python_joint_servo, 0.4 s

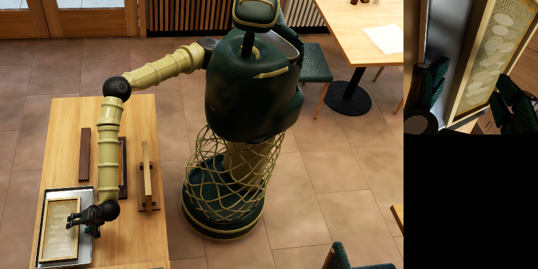R joints 100 -1 51 67 78 76 16, 944 44 55, 43 -48 -77, 68 -39 62, 72. Torso joints 646. Base. Camera 1121 913 1622, -44 -47 -77, -78 62 7
arm.servo_j([1.739, -0.020, 0.895, 1.163, 1.356, 1.327, 0.281])
arm.gripper.move(0.072)
torso.move(0.646)
base.move(0.000, 0.000, 0.000)

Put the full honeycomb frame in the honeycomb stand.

arm.servo_j([1.752, -0.018, 0.900, 1.177, 1.364, 1.336, 0.283])
